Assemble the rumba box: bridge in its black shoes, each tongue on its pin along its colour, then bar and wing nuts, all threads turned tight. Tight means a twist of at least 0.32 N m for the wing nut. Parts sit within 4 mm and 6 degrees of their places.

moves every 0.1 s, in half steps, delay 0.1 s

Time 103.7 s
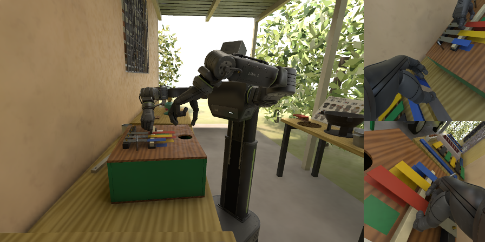C515 R462570460502600504512504401025t513514591i514565592m505536561r492534554l482534546e464531555 L501537389500600501599500486041t513488604i520434605m506435605r492466555l482468550e589505417

Rl500500501
Rl500500501
Rl500500501
Rl500500501
Rl501499502
Rl500500501
R502496501l500500501
R501486503l500499501e500490496
R502474508l500499501e499482502
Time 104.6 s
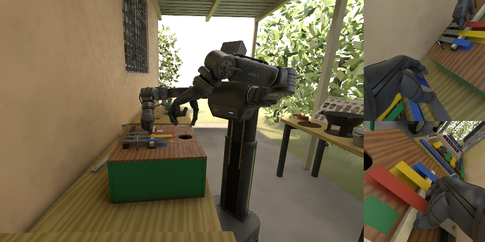C515 R462570460502600504512504401025t513514590i513565592m505536562r492534556l482534549e464530555 L501537389500600500599500486041t513488604i520434605m506435605r492466555l482468550e589505417

R505464535
R508462570500502500500
R510472606
R511488630499502502500
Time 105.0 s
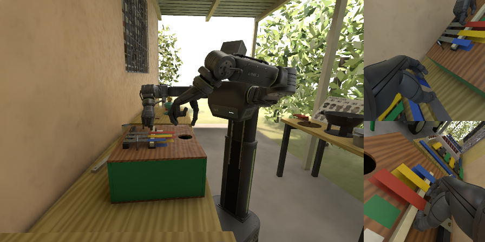C515 R463564466501600504511504401025t513514590i513565592m505536562r492534556l482533550e463527563 L501537389500600501599500486041t513488604i520434605m506435605r492466555l482468550e589505417

R512502644500502500500
R515510648500502500500
R515512651
R516512649500502500500
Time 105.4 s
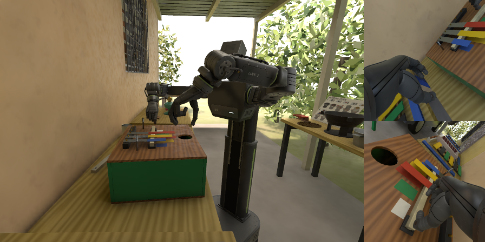C515 R464564488501600503510503401025t513514590i513565592m505536562r492534556l482533550e465528587 L501537389500600501599500486041t513488604i520434605m506435605r492466555l482468550e589505417

R516512649500502500500
R516514649
R515520648501502498500
R515526648501502498500
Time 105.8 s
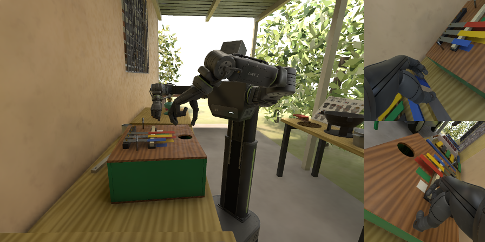C515 R466567512500600502508502400025t513514590i513565592m505536562r492534556l482533550e475528610 L501537389500600501599500486041t513488604i520434605m506435605r492466555l482468550e589505417

R514534645
R514540645500502500500e607484610
R515546644500502500500
R514550641500504500500
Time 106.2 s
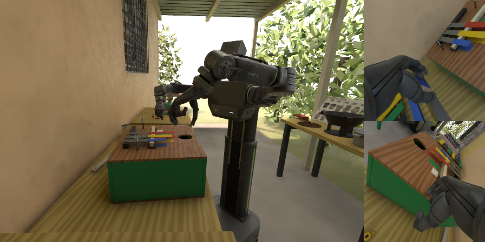C515 R468571533500600502507502400025t513514590i513565592m505536562r492534556l482533550e488525625 L501537389500600501599500486041t513488604i520434605m506435605r492466555l482468550e589505417

R515556636
R515560636
R514564634500502500500
R514566634e592498533
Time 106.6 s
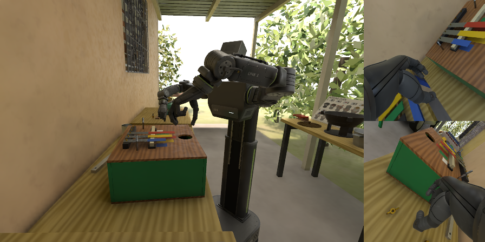C515 R470582558500600501506501400025t513514590i513565592m505536562r492534556l482533550e511522639 L501537390500600500599500486041t513488604i520434605m506435605r492466555l482468550e589505417

R513566631500502500500
R513566631500502500500
R513566631
R513568631502502501500
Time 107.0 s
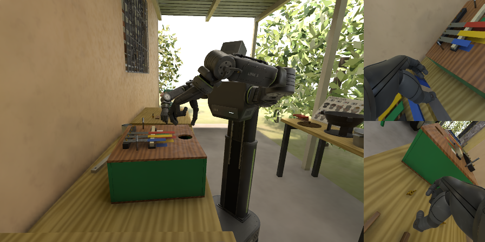C515 R472593579500600500504500400025t513514590i513565592m505536562r492534556l482533550e525523643 L501537390500600500599500486041t513488604i520434605m506435605r492466555l482468550e589505417

R515570625502502501500
R513572615
R511572592
R509570568502502501500
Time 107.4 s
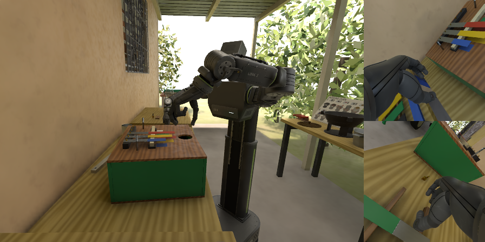C515 R474604599500600500503500400025t513514590i513565592m505536562r492534556l482533550e531526644 L501537390500600500599500486041t513488604i520434605m506435605r492466555l482468550e588505417

R504560540
R504548521
R502530508
hold
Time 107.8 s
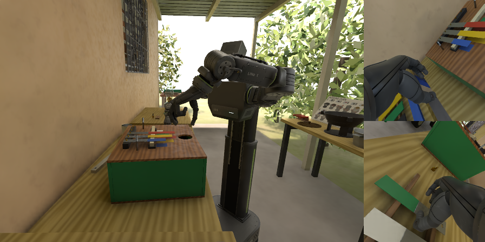C515 R474613606500600500503500400025t513514590i513565592m505536562r492534556l482533550e530529644 L501537390500600500599500486041t513488604i520434605m506435605r492466555l482468550e588505417

hold
hold
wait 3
R502498497
hold
